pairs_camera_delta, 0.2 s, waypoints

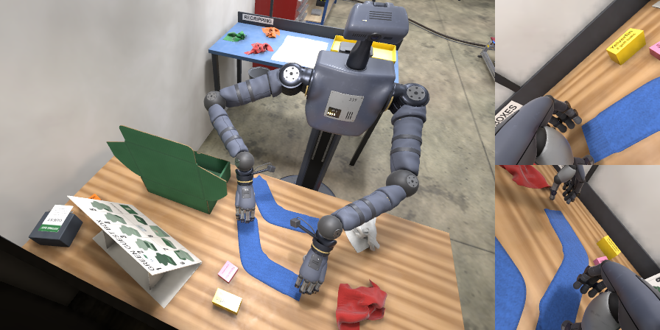R 6 191 996, -3 64 77, 7 77 -64, 50, tips 15 14 124, 21 79 125, 4 80 125, -12 80 122, -28 82 109. L 188 381 841, -2 64 77, 43 -68 59, 50, tips 15 -14 124, 21 -79 125, 4 -79 125, -12 -80 122, -28 -82 109. Base. Camera 962, 2 -65 -76

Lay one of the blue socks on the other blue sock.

R: position x=-2 y=+9 z=+6 rotation rx=-0.1 ry=-0.5 rz=-0.6 grip=-1 thumb thumb_x=+0 thumb_y=+0 thumb_z=+0 index index_x=+0 index_y=+0 index_z=+0 middle middle_x=+0 middle_y=+0 middle_z=+0 ring ring_x=+0 ring_y=+0 ring_z=+0 little little_x=+0 little_y=+1 little_z=+0 | L: position x=-9 y=+8 z=+5 rotation rx=-0.5 ry=+0.1 rz=+0.2 grip=-1 thumb thumb_x=+0 thumb_y=+0 thumb_z=+0 index index_x=+0 index_y=+0 index_z=+0 middle middle_x=+0 middle_y=+0 middle_z=+0 ring ring_x=+0 ring_y=+0 ring_z=+0 little little_x=+0 little_y=-1 little_z=+0 | base forward=+0 left=+0 turn_left=+0.0
